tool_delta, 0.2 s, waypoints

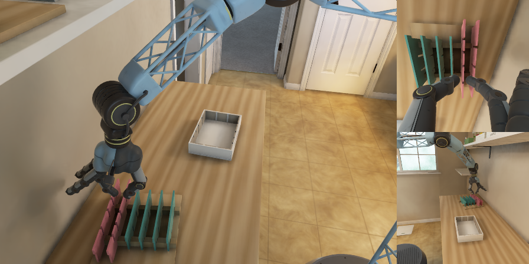R -201 616 557, -10 99 1, -99 -10 7, 13, tips 0 -19 176, 30 122 159, 0 17 178, -30 122 159. Base. Camera 757, 1 60 80, 100 -2 0

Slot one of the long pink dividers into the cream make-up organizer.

R503508516499500497499t500500500i500503497m500500500r500503497 B500500500
